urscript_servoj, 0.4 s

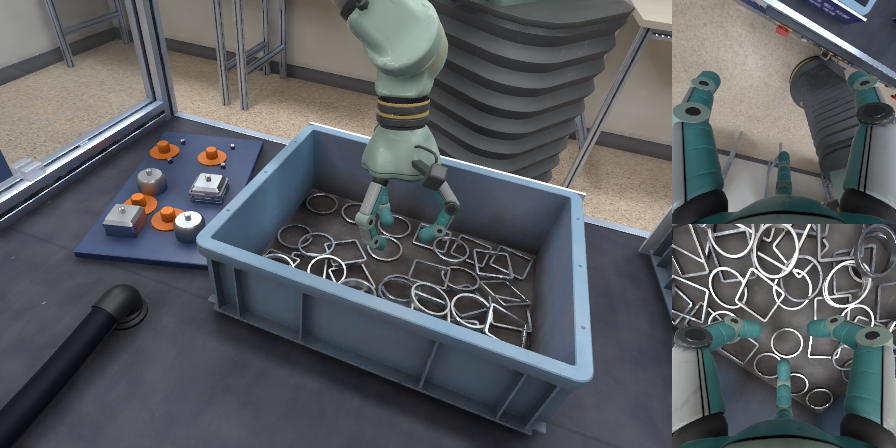R joints 22 103 -55 129 -131 55 -13, 301 -488 61, 24 -5 -97, -73 -67 -15, 56, tips 0 -35 137, 31 18 138, -32 18 138. L joints 120 25 -94 89 -105 123 -68, 481 108 377, 0 0 -100, 0 -100 0, 142, tips 0 82 147, 71 -41 147, -71 -41 147. Torso joints 383. Base. Camera 596 -815 443, -60 46 -65, 55 83 7
servoj([0.3789, 1.8029, -0.9666, 2.2536, -2.2796, 0.9631, -0.2335]) # right
rq_move(155) # right
set_thumb([0.000, -0.035, 0.137]) # right
set_index([0.031, 0.018, 0.138]) # right
set_middle([-0.032, 0.018, 0.138]) # right
servoj([2.0968, 0.4402, -1.6429, 1.5540, -1.8405, 2.1464, -1.1785]) # left
rq_move(0) # left
set_thumb([0.000, 0.082, 0.147]) # left
set_index([0.071, -0.041, 0.147]) # left
set_middle([-0.071, -0.041, 0.147]) # left
set_torso([0.383])
set_base([0.000, 0.000, 0.0000])

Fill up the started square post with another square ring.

servoj([0.4488, 1.7340, -0.9669, 2.3295, -2.5276, 1.0989, 0.2076]) # right
rq_move(153) # right
set_thumb([0.000, -0.036, 0.138]) # right
set_index([0.032, 0.018, 0.138]) # right
